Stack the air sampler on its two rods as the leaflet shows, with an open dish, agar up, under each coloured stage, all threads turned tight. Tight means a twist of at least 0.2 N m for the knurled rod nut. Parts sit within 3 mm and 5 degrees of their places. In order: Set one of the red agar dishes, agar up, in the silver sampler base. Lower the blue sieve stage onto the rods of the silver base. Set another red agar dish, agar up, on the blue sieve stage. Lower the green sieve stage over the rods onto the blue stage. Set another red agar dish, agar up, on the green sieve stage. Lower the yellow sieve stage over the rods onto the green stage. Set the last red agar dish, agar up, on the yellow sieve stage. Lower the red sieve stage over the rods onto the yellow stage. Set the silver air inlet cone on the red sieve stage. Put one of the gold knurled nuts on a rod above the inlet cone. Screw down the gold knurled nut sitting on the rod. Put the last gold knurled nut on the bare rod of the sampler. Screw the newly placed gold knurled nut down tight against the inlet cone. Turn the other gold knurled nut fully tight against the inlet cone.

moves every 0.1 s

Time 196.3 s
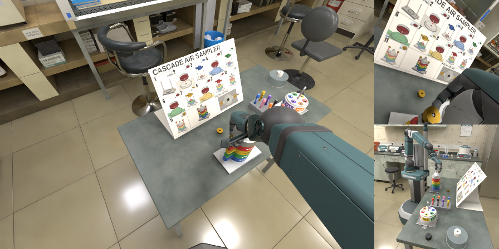C552 R538613322500600500498500600016t514526624i516569625m507544570e544532210 E570552

Rt487503500i512497500
Rt485507500i513493500
Rt490508500i509492500
Rt499510500i501490499
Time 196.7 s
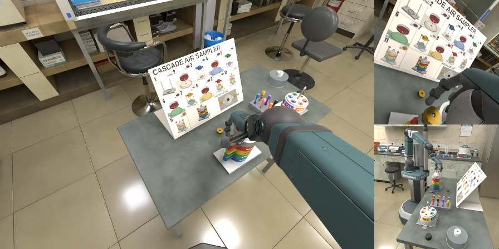C552 R538613322500600500498500600008t499531624i530564625m507544570e544532210 E570552

Rt509514499i495486497
Rt512516498i492484495
Rt514510499i494489496
Ri494490496
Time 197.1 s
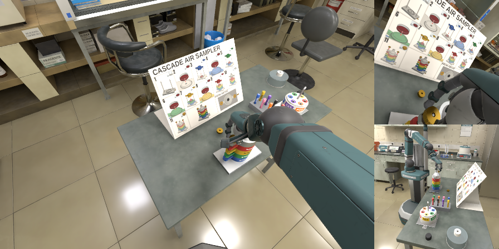C552 R538613322500600500498500600001t501535624i528558625m507544570e544532210 E570552

Rt515511498
Rt514512497i493489495
Rt514513495
Rt514514494i494487494
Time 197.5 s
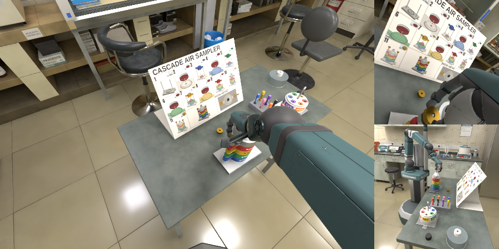C552 R538613322500600500498500600006t505532625i524562625m507544570e544532210 E570552

Ri495486494
Rt511517494
Ri498485495
Rt502499500i498502500
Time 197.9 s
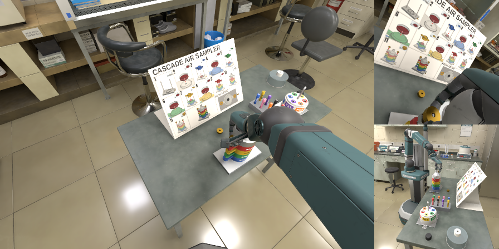C552 R538613322500600500498500600010t514529624i516565625m507544570e544532210 E570552

Rt501496500i499505500
Rt500496500i500505500
Rt495498500i504503500
Rt489501500i510499500
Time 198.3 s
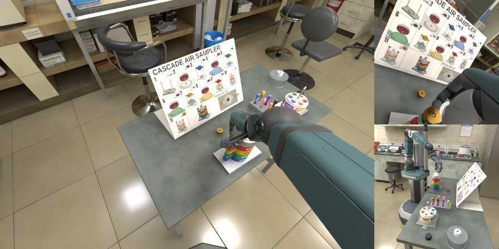C552 R538613322500600500498500600016t513526624i516570625m507544570e544532210 E570552

Rt485505500i514494500
Rt487508500i512492500
Rt496509499i505491499
Rt506513499i497488498
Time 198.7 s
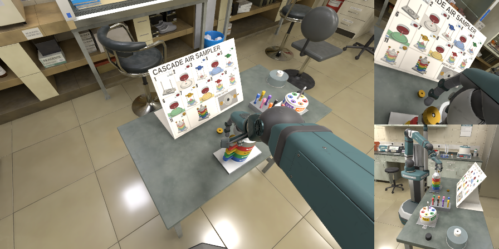C552 R538613322500600500498500600008t498531625i531563625m507544570e544532210 E570552

Rt512516497i492485495
Rt515510499i493489496
R500500500
Rt514510498
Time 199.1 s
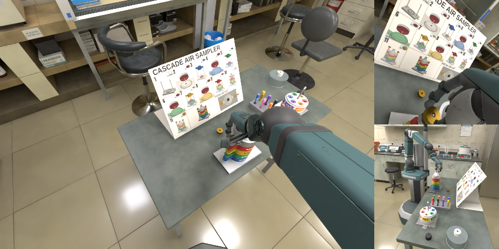C552 R538613322500600500498500600003t502534625i527559625m507544570e544532210 E570552

Rt513512497i494489495
Rt514513496
Rt514514495i494488494
Ri495487494
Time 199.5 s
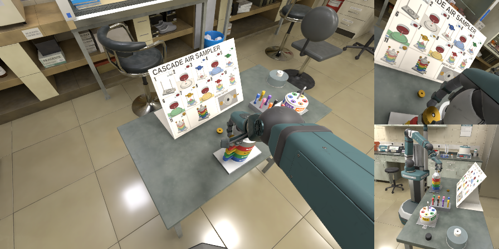C552 R538613322500600500498500600008t507531625i523563625m507544570e544532210 E570552

Rt512517494i495486494
Ri497485495
Rt503500499i496501500
Rt501497499i499503500
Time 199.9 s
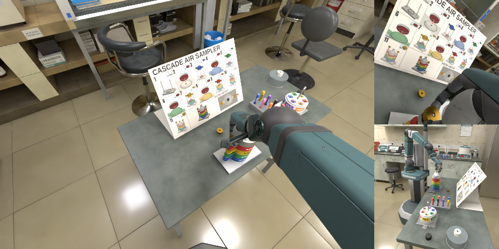C552 R538613322500600500498500600010t514529624i516565625m507544570e544532210 E570552

Rt500495499i499505500
Rt498497500i503503500
Rt492499500i508501500
Rt487504500i513496500
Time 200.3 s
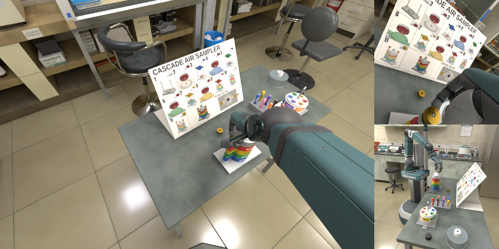C552 R538613322500600500498500600017t511525624i519570625m507544570e544532210 E570552

Rt485508500i513493500
Rt492509500i508492500
Rt501511500i500489499
Rt510515498i493486496
